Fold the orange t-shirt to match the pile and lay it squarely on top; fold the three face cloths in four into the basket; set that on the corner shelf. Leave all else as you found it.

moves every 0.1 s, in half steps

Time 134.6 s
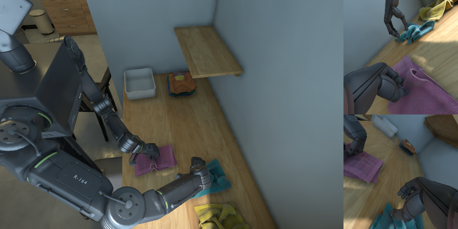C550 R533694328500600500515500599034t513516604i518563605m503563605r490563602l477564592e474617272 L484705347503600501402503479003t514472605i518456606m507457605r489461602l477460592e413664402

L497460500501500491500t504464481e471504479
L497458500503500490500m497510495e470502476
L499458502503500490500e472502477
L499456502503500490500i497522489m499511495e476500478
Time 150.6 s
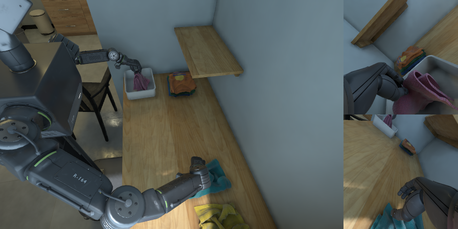C550 R532694328500600500515500599034t513516604i518563605m503563605r490563602l477564592e475617272 L450678492523597505405524479002t514470605i519454607m505456606r489462602l477460592e351632454

L544438507502500494500
L547442507500500493500
L549448508500500493500
L553454508502500494500
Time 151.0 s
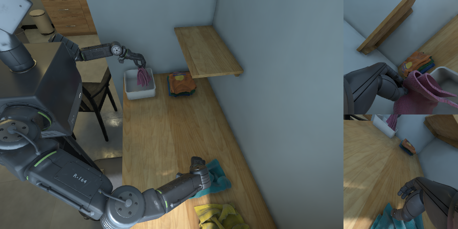C550 R532694328500600500515500599034t513516604i518563605m503563605r490563602l477564592e475617272 L458668493527596505406527480002t514470605i519454607m505456606r489462602l477460592e356631459

L556460508
L562462510501500496500
L566466511501500496500
L568470512501500496500
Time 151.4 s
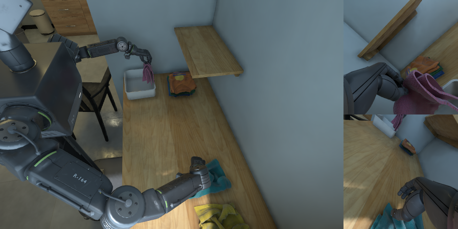C550 R532694328500600500515500599034t513516604i518563605m503563605r490563602l477564592e474617272 L469662495529596506407529480002t514470605i519454607m505456606r489462602l477460592e364631465

L569478510501500496500
L571490511502500494500
L571502511502500494500
L562518510503500492500
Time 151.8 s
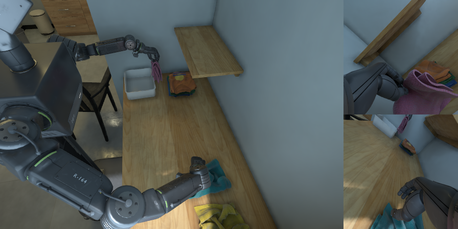C550 R533694328500600500515500599034t513516604i518563605m503563605r490563602l477564592e474617272 L481660497531595506407531480002t514470605i519454607m505456606r489462602l477460592e375630470

L549530508503500492500
L529536504
L510538500502500494500
L495538497502500494500
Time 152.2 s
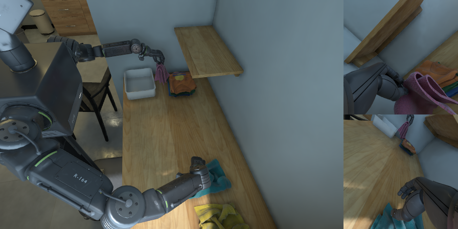C550 R533694328500600500515500599034t513516604i518563605m503563605r490563602l477564592e474617272 L489666499534594507408535481002t514470604i519454607m505456606r489462602l477460592e381632471

L486536495502500494500
L483532496
L485524497
L485518497500500497500
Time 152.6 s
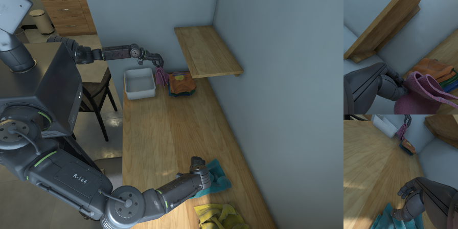C550 R532694328500600500515500599034t513516604i518563605m503563605r490563602l477564592e474617272 L487672498537593508409538481002t514470604i519454607m505456606r489462602l477460592e379634468

L483512496500500497500
L481510496501500496500
L477512494502500494500
L470516493502500494500
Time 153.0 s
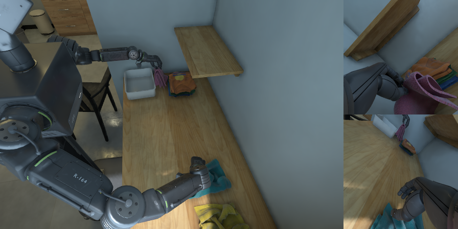C550 R533694328500600500515500599034t513516604i518563605m503563605r490563602l477564592e474617272 L484674498539592508410540481002t514470604i519454607m505456606r489462602l477460592e376635467

L464520492501500491500
L460524491501498491500
L455528490503500490500
L454530489503500490500
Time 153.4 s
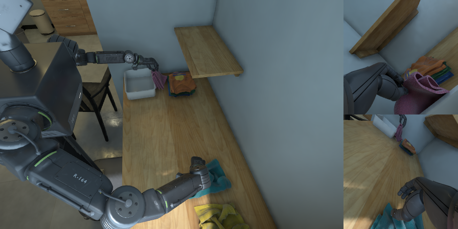C550 R532694328500600500515500599034t513516604i518563605m503563605r490563602l477564592e474617272 L479678497543590509412544481002t514470604i519454607m505456606r489462602l477460592e370634465

L451532489501500491500e467458516
L453534491502500494500e482428539
L454534492e499410553
L454536492500500497500e509420549
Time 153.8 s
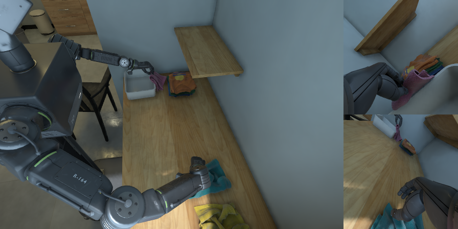C550 R532694328500600500515500599034t513516604i518563605m503563605r490563602l477564592e474617272 L470685495547587510414548482002t514469604i519453607m505456606r489462602l477460592e366624470

L453536491500500497500e508446530
L454536489501500496500e502470514
L454536489
L453536491500500500500
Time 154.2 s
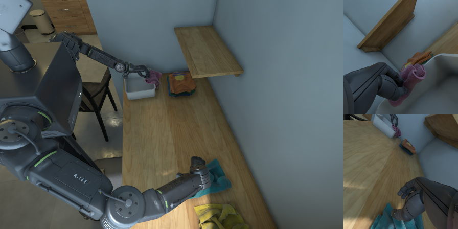C550 R532694328500600500515500599034t513516604i518563605m503563605r490563602l477564592e474617272 L462691494549586510416550482002t514469604i519454607m505456606r489462602l477460592e366616474

L453534491499500504500
L453532491500500507500
L454530489499500509500
L455526490496500512500
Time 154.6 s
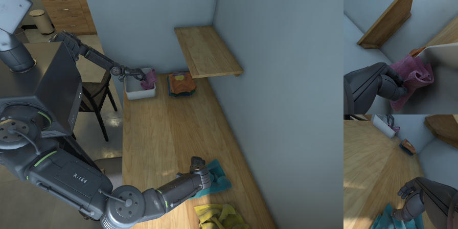C550 R532694328500600500515500599034t513516604i518563605m503563605r490563602l477564592e474617272 L454697492546588510414547482002t514469604i519453607m505456606r489462602l477460592e365616473

L457520491497500515500
L463514493496500517500
L467510491496500517500
L473506493497500515500
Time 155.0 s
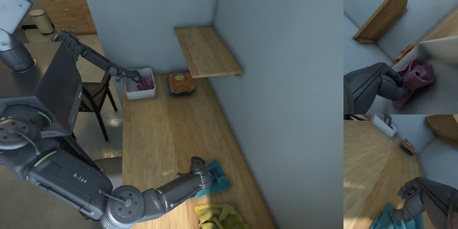C550 R532694328500600500515500599034t513516604i518563605m503563605r490563602l477564592e474617272 L447701491538592507410539480002t514470605i519454607m505456606r489462602l477460592e363613473

L477504494498500513500
L481502496500500510500
L485500497499500509500
L492498497
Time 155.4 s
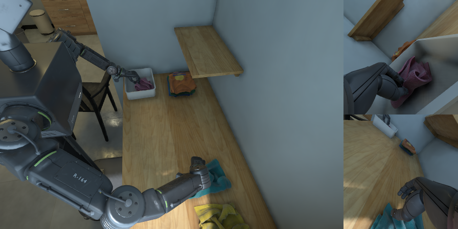C550 R532694328500600500515500599034t513516604i518563605m503563605r490563602l477564592e475617272 L444702491532595507407532480002t514470605i519454607m505456606r489462602l477460592e360613472

hold
hold
hold
L498494499501500498500
L498486499501500496500
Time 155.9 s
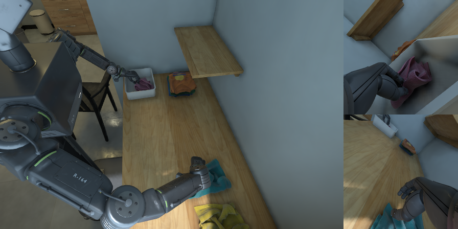C550 R532694328500600500515500599034t513516604i518563605m503563605r490563602l477564592e474617272 L444701491531595507407532480002t514470605i519454607m505456606r489462602l477460592e360612472

L500478500502500494500
L501470498502500494500
L503466500501500491500
L506464499501500491500
